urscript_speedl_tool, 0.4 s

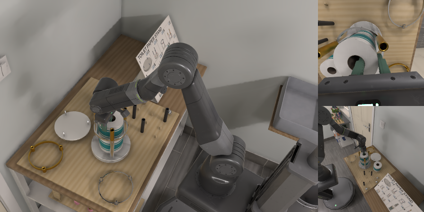R -95 1106 796, 0 100 1, -39 0 -92, 31. Base. Camera 2066, 9 76 64, 99 -11 0

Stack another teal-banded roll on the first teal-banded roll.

speedl(in_tool([0.001, 0.001, 0.004, 0.00, 0.00, 0.00]), a=5)
rq_move(150)
set_base([0.000, 0.000, 0.000])
